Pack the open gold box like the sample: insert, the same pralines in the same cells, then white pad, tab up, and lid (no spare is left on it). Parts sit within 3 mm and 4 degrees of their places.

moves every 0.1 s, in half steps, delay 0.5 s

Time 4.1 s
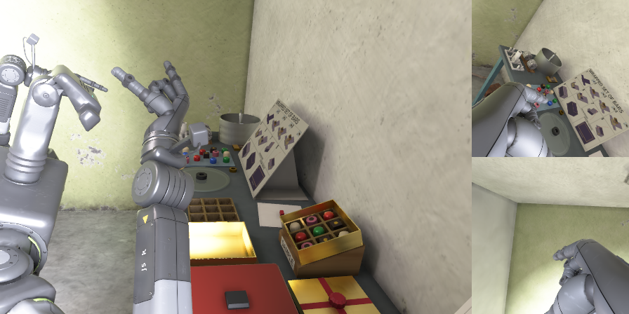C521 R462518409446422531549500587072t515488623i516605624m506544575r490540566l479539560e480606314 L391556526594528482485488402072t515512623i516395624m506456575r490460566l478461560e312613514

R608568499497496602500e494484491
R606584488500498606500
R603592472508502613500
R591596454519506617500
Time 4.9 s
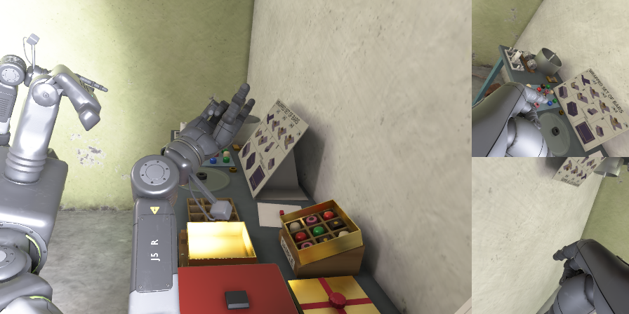C521 R509535406567430523509538592072t515488623i516605624m506544575r490540566l479539560e478602311 L391556526594528482485488402072t515512623i516395624m506456575r490460566l478461560e312613514

R491576441526526591500e487486484
R479566445524526581500e485486485
R470556449520526573500e485488485
R467546455516524564500e487492486
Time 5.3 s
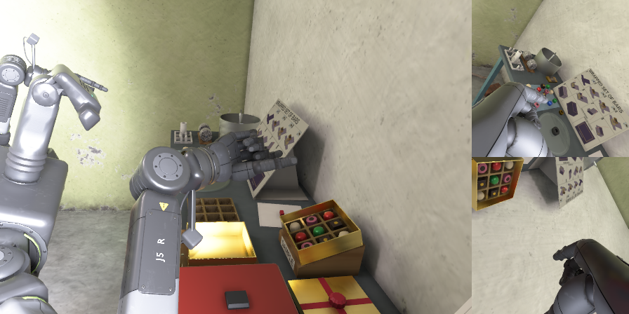C521 R521557393600495506495519598072t515488623i516605624m506544575r490540566l479539560e475599306 L391556526594528482485488402072t515512623i516395624m506456575r490460566l478461560e312613514

R464536460513522557500
R465530466510520549500
R468522470508518539500
R473516475504514532500
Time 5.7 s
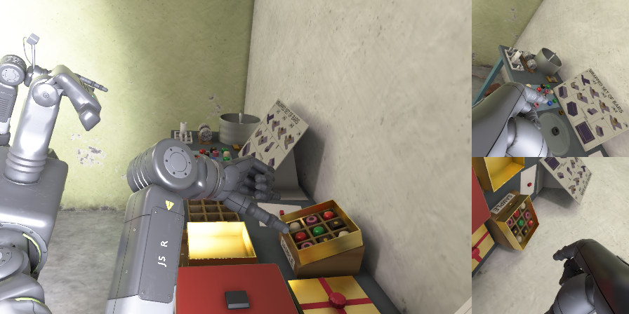C521 R517573381586550494506502600072t515488623i516605624m506544575r490540566l479539560e471597303 L391556526594528482485488402072t515512623i516395624m506456575r490460566l478461560e312613514

R478510480503510524500
R483506487503508516500
R491504494502506510500
hold
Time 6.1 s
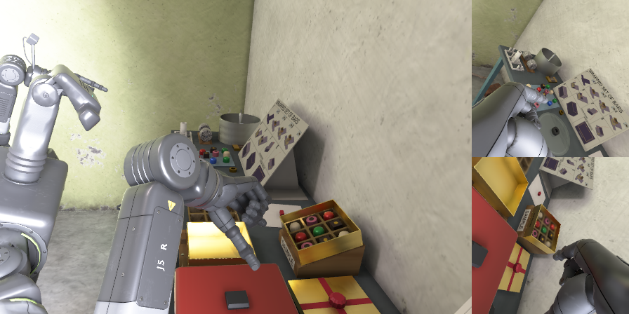C521 R509581374562577488520499598072t515488623i516605624m506544575r490540566l479539560e469595301 L391556526594528482485488402072t515512623i516395624m506456575r490460566l478461560e312613514

hold
hold
R500496498
R497486496e500494502 L496488499e485488485
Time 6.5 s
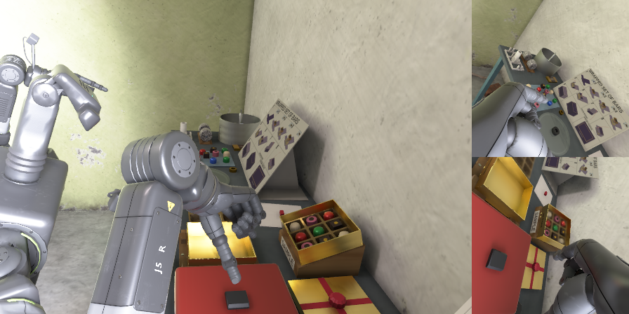C521 R505583371551585487526500597072t515488623i516605624m506544575r490540566l479539560e468595300 L391556526594528482485488402072t515512623i516395624m506456575r490460566l478461560e312613514

R495470497500500498500e499482504 L493474497502500498500e470470469
R493454497e493466505 L491458498e460450463
R494446499e489454504 L493448497e459436467
R496440499e491448506 L496440499e462424473
R500444500500500500500e496454509 L500444498e470428481
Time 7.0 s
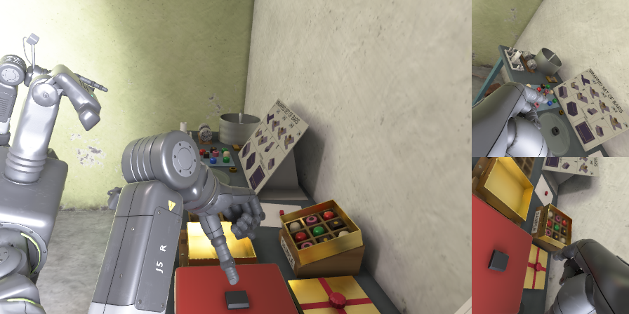C521 R505583371551585486526500597072t515488623i516605624m506544575r490540566l479539560e469595300 L391556526594528482485488402072t515512623i516395624m506456575r490460566l478461560e311612513

R502454502e493460505 L502454500e475442487
R504456501e491460504 L502454502e475442488
R502454502e486456501 L502454502e475440487
R502452500e488454500 L502452500e475436487
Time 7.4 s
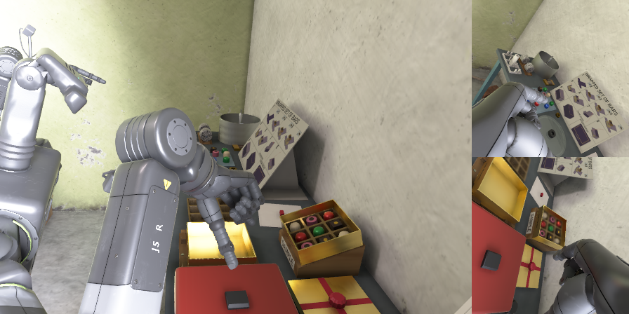C521 R504573370552585486526500597072t515488623i516605624m506544575r490540566l479539560e467586302 L390547526595527482485489402072t515512623i516395624m506456575r490460566l478461560e303600507

R502460500e488460500 L502458500e477442488
R504460501e490460502 L504456501e477440488
R504458501e491460504 L506456501e479438488
R504462501e491462504 L506460501e479438488
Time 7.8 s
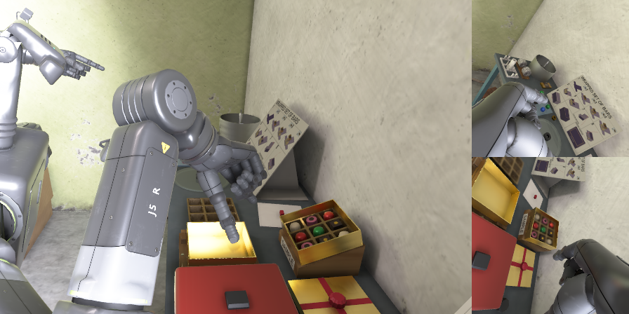C521 R504563370551585487526499597072t515488623i516605624m506544575r490540566l479539560e466577303 L390537526595527482485489402072t515512623i516395624m506456575r490460566l478461560e298587504

R504466501e490464502 L506462501e479438486
R506472501500500502500e488466500 L507468503498500500500e476440482
R507484503e492478502 L507482503498500502500e480454479
Re498494502 Le487474484
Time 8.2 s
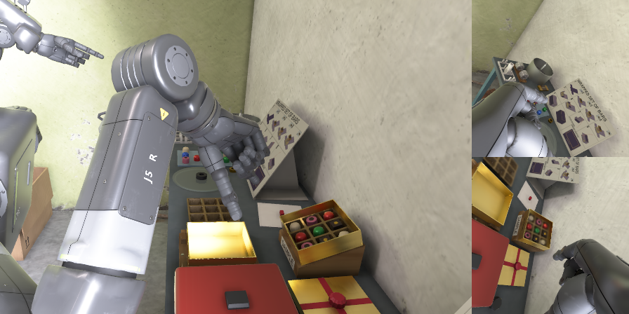C521 R504554370552585486526499596072t515488623i516605624m506544575r490540566l479539560e464568304 L390528526595527482485489402072t515512623i516395624m506456575r490460566l478461560e294575502

R504504501
L504498501
hold
hold
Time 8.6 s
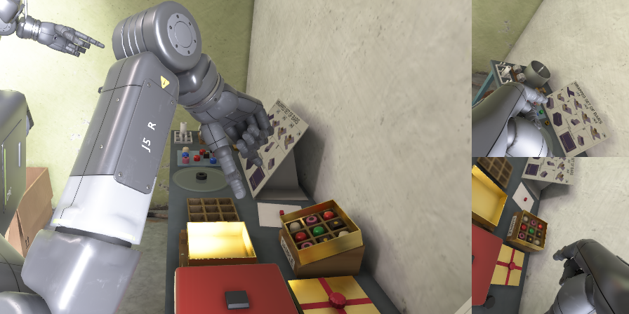C521 R505548371551585487526500597072t515488623i516605624m506544575r490540566l479539560e462562304 L391521526595527482485488402072t515512623i516395624m506456575r490460566l478461560e289563499

hold
B502507497
B505519490
B510533482
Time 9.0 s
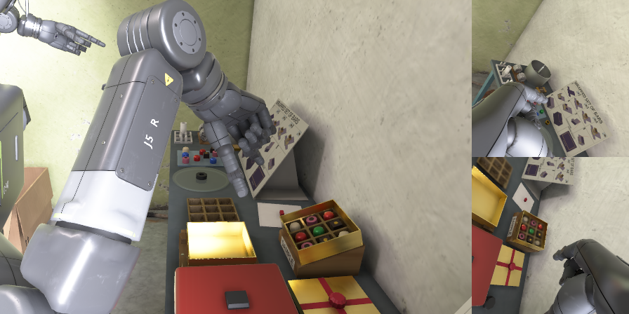C521 R505549371551585487526500597072t515488623i516605624m506544575r490540566l479539560e462563304 L391522526594528482485488402072t515512623i516395624m506456575r490460566l478461560e289563498

R501496516 B514545476
B516554472
B517558469
B517557470
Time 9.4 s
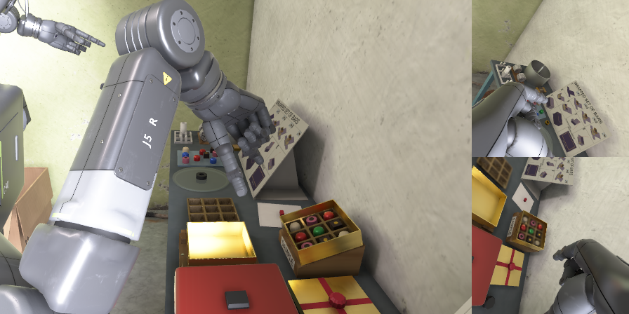C521 R505549370551585487527499596072t515488623i516605624m506544575r490540566l479539560e461562306 L392521526594528482485488402072t515512623i516395624m506456575r490460566l478461560e290563502

B516552472
B513543477
B510531483
B505516491
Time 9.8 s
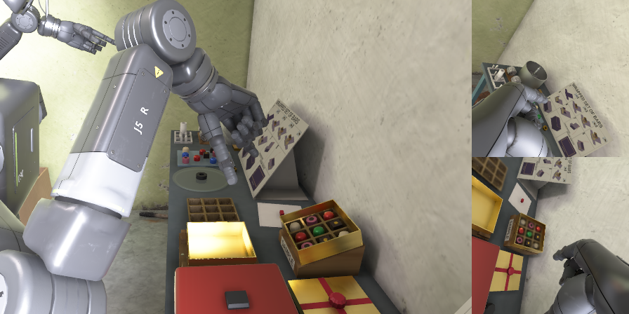C521 R502548383550585483533500594072t515488623i516605624m506544575r490540566l479539560e453562322 L400522547593528475478488403072t515512623i516395624m506456575r490460566l478461560e297563530

hold
hold
hold
hold
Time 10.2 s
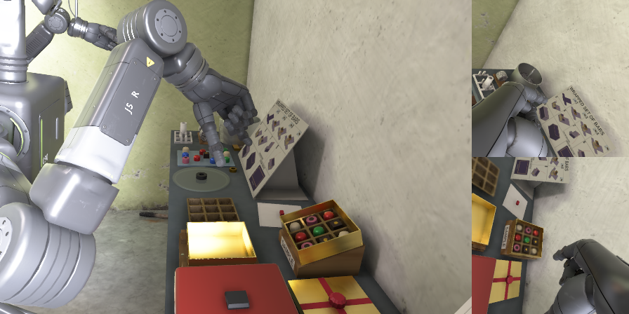C521 R499548395548585479541500591072t515488623i516605624m506544575r490540566l479539560e446562335 L410522566591528468470488405072t515512623i516395624m506456575r490460566l478461560e305562554

hold
hold
hold
hold
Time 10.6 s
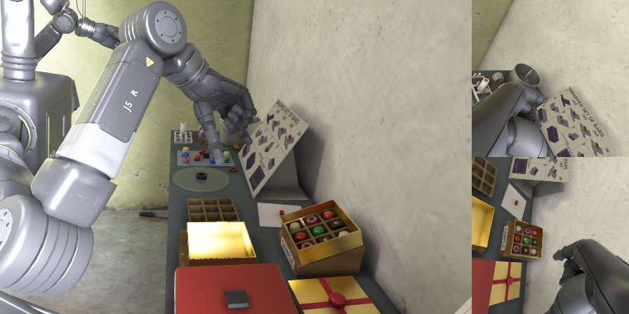C521 R499548394548585479542499591072t515488623i516605624m506544575r490540566l479539560e445562336 L411521565590528467469488406072t515512623i516395624m506456575r490460566l478461560e306562555

hold
hold
R513504481 L524504499512508508500t500497501i500503501e522498530
R523508459 L544510498525516515500t500491501i499508501e538486548
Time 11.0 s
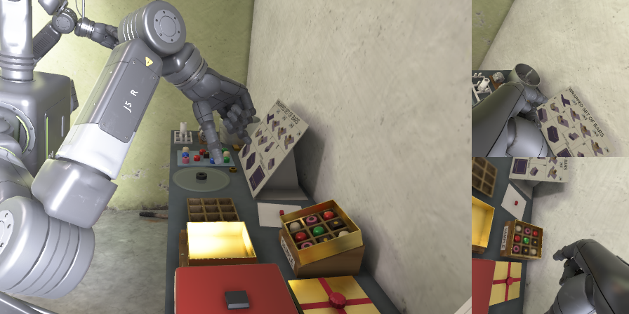C521 R499548395548585478541500591072t515488623i516605624m506544575r490540566l479539560e446562336 L412522567590528467469488406072t515512623i516395624m506456575r490460566l478461560e306563555

R534512434 L564518494537524523500t500489501i499511501e548474558
R539516419 L572522492541526525500t500489500i500512500
R543516408 L577528489543530524500t500494500i500502500
R544516410 L579532487545534524500t500494501i500507501m500500499r500499499l501500499
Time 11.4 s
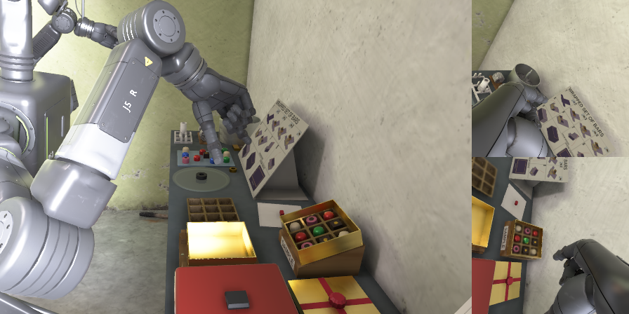C521 R499548395548585479541500591072t515488623i516605624m506544575r490540566l479539560e445562336 L411521567590528467469488406072t515512623i516395624m506456575r490460566l478461560e307563557

R537512426 L585540486548538525500t500496500i500504500m499500500r500499500l501500500
R528510444 L590548482550540525500t500496500i500504500m500500499
R516506468 L592556478551544523500t500493500i500505500m500500498r500500499l500500499
L593562474551546523500t500499500i500501500m501500500r500500501l499500500
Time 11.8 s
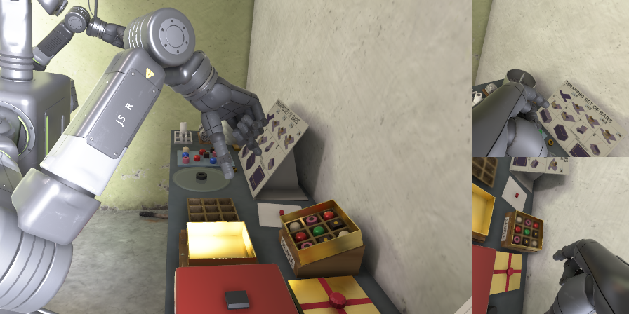C521 R505551381548585479541500591072t515488623i516605624m506544575r490540566l479539560e438564330 L423526565578550463454506411053t515500624i515408625m506456575r490460566l478461560e318557568

R502498500 L590568468551548521500m500500501l500500501
L587572465548550517500i500498500r500500501l500500501
L586578459548552515500
L585584453545554514500
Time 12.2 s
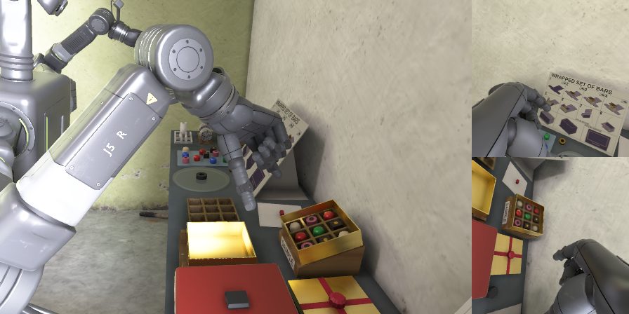C521 R512553367548585479541499591072t515488623i516605624m506544575r490540566l479539560e434565328 L439536562558574465430523432046t515495624i515412625m506456574r490459566l479461560e334552579

L583592443545558512500
L579598436545560510500
L570600431542560506500
L563600427537560503500
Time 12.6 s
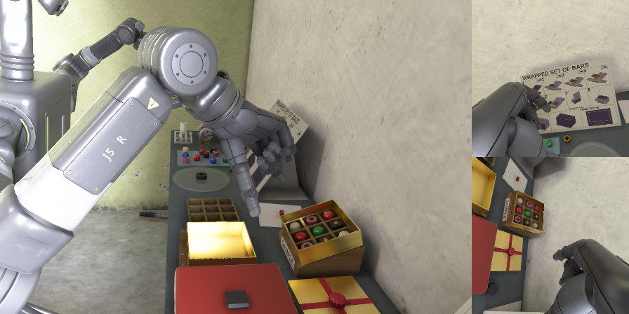C521 R512553367548585479541500591072t515488623i516605624m506544575r490540566l479539560e434565328 L456550556536591478409529470044t515494625i515413626m506456574r490460566l479461560e356553587

L554598422533558502500e585538486
L548596419531556500500
L541592415528554497500
L533592408526556495500
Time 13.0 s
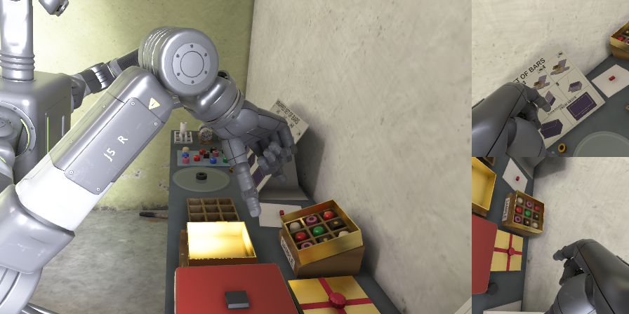C521 R512553367548585478541500591072t515488623i516605624m506544575r490540566l479539560e434565328 L472570545523597496404523516045t515494625i515412626m506456574r490460566l478461560e379561589

L526588405523554492500
L519582407519552492500
L512576406517548491500
L507568409514546489500
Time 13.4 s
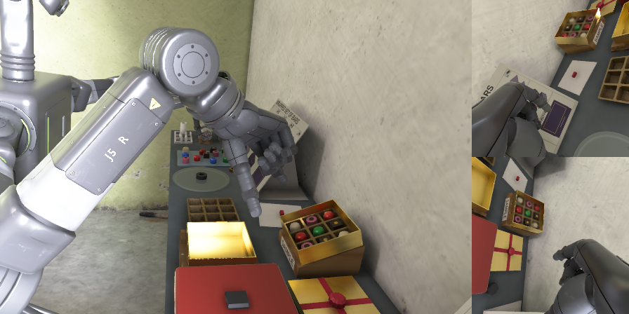C521 R512554367548585478541500591072t515488623i516605624m506544575r490540566l479539560e434565328 L483590530523597509419513557045t515494625i515412626m506456574r490460566l478461560e396569584

L501560410510542490500
L498554415508538490500e540528466
L495546423508534490500
L496534436506528491500
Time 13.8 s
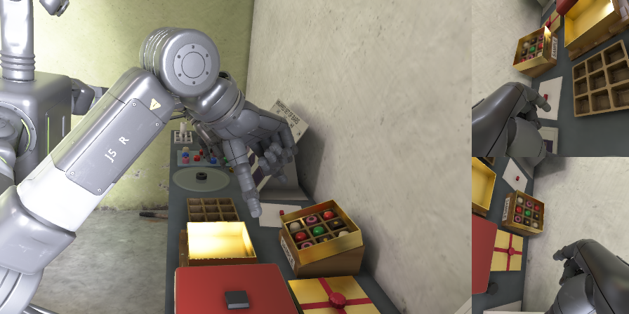C521 R512554366548585478541500591072t515488623i516605624m506544575r490540566l479539560e434565328 L489607511531594514446505584045t515494625i515412626m506456574r490460566l478461560e409578577

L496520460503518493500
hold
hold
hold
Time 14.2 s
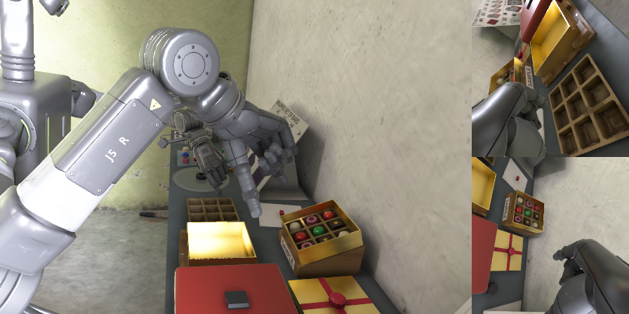C521 R512554366548585479541500591072t515488623i516605624m506544575r490540566l479539560e434565328 L490620493541590511472501596045t515494625i515412626m506456574r490460566l478461560e417585570

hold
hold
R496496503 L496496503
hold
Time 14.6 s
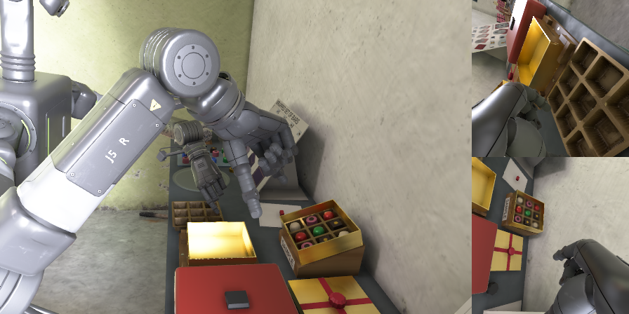C521 R512554366548585479541500591072t515488623i516605624m506544575r490540566l479539560e434565328 L490624485546589508483500599045t515494625i515412626m506456574r490460566l478461560e420587567

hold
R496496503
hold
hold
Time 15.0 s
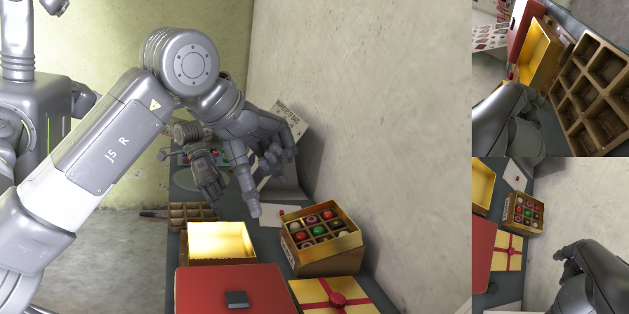C521 R512554366548585479541500591072t515488623i516605624m506544575r490540566l479539560e434565328 L490624486545589508483500599045t515494625i515412626m506456574r490460566l478461560e420587567

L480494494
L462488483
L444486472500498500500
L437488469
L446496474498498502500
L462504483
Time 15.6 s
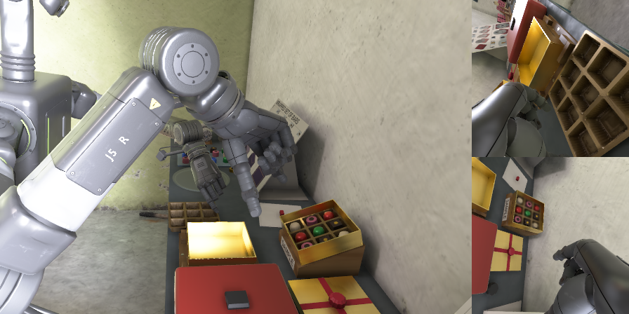C521 R512553366548585479541500591072t515488623i516605624m506544575r490540566l479539560e435565328 L490623486545589508483500598045t515494625i515412626m506456574r490460566l478461560e419587568

L480506490500498500500
hold
hold
hold
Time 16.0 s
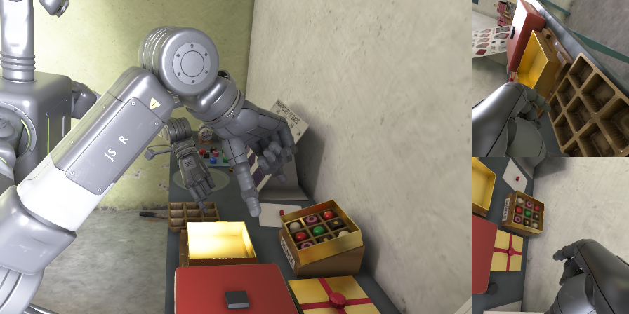C521 R512553366548585479541500591072t515488623i516605624m506544575r490540566l479539560e435565328 L479621480545589508482500598045t515494625i515412626m506456574r490460566l478461560e418588568

L498514502
L496530503
L496540503
L498534502
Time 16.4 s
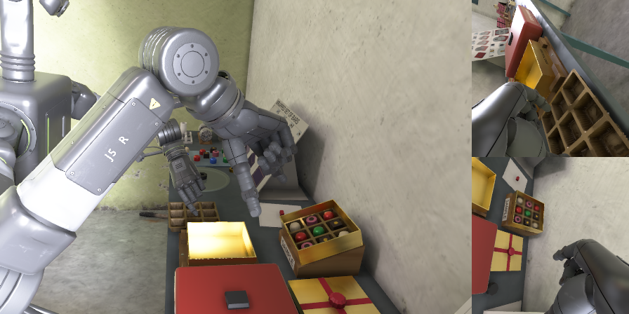C521 R512553366548585479541500591072t515488623i516605624m506544575r490540566l479539560e435565328 L475622478545589509481500598045t515494625i515412626m506456574r490460566l478461560e418589567

L498520502
hold
hold
hold
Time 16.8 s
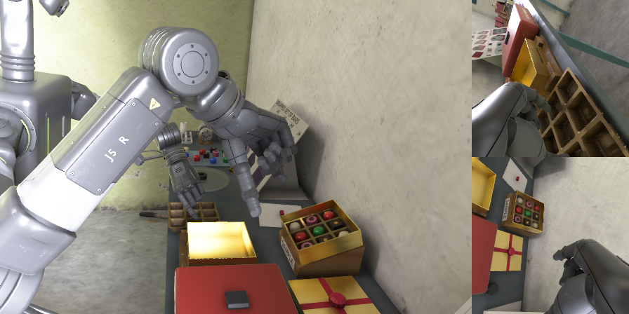C521 R512553366548585479541500591072t515488623i516605624m506544575r490540566l479539560e435565328 L475627478545589509481500598045t515494625i515412626m506456574r490460566l478461560e417592567

Lt500496500i500504500
hold
Li500504500
Lt500497500i500504500
Lt500497500i500504500
Lt500497500i500505500
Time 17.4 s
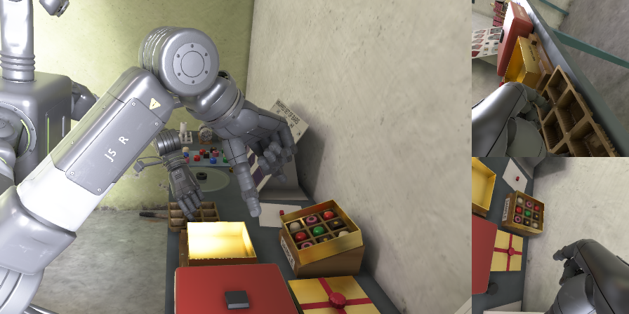C521 R512553366548585479541500591072t515488623i516605624m506544575r490540566l479539560e435565328 L475630478545589509481500598045t515494625i515412626m506456574r490460566l478461560e416593567

Lt500497500i500505500
Lt500498500i500503500
Lt500494499i501506499m500500498r500500497l500500498
Lt500492499i501507499m500500497l501500497
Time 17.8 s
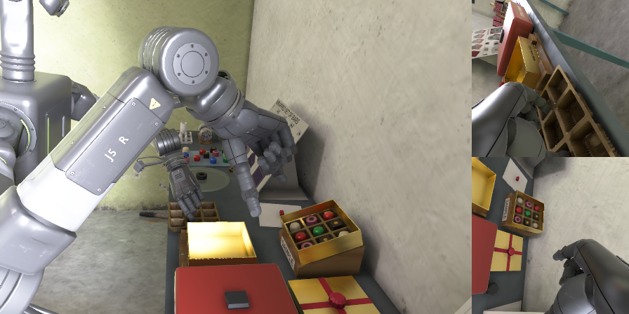C521 R512553366548585479541500591072t515488623i516605624m506544575r490540566l479539560e435565328 L475630478545589509481500598037t515489625i515418626m506456574r490460566l478461560e416593567

L498488502t501490499i501509499m500500497r500500497
L498466500m500500497r500500497l501499497
L500436498500502502500m500500497r500500497
L502414491m500500497r500500497l501500498
L515414471501502504500i500509499m500500497r500500497l500500498
L527436442503502504500
